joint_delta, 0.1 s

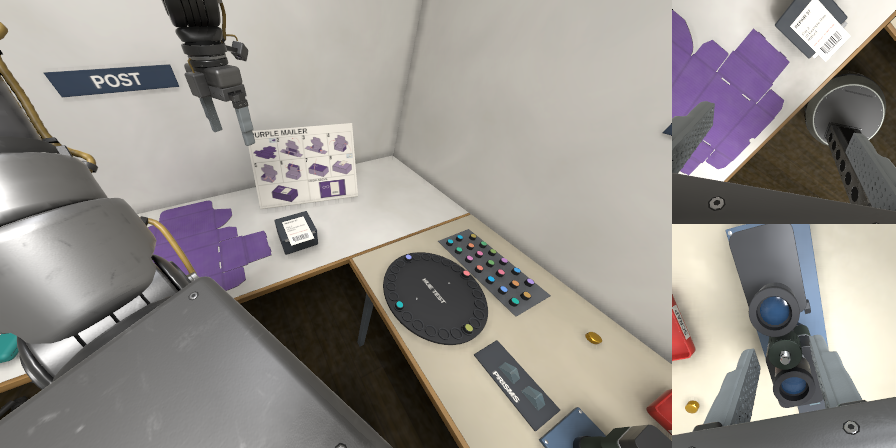R joints 134 60 -127 137 -77 17 -80, 366 -384 1059, 0 0 -100, -88 48 0, 43. L joints -3 142 2 102 -73 50 112, 371 528 1269, 0 0 -100, 0 -100 0, 110. Torso joints 763. Base. Head 37 44. Camera 115 49 1464, 58 44 -69, 60 -80 0

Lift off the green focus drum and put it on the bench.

R480503496502508479501500 L502500500502500499500500 B500500500
